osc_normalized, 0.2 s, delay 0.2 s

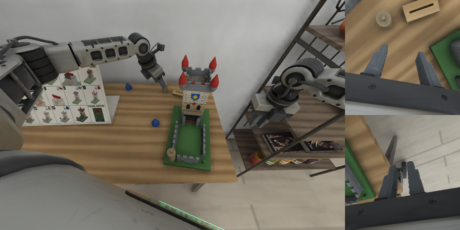R 460 -171 133, 0 -1 -100, 20 -98 1, 18. L 563 255 122, 28 -18 -94, -53 -85 0, 50. Base. Head 20 53. Camera 110 26 526, 57 21 -79, 34 -94 0

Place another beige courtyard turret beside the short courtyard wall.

[0.000, 0.000, 0.000, 0.000, 0.000, 0.000, 0.68, 0.126, 0.021, -0.108, -0.018, -0.014, 0.038, 0.10, 0.000, 0.000, 0.000, 0.000, 0.000]
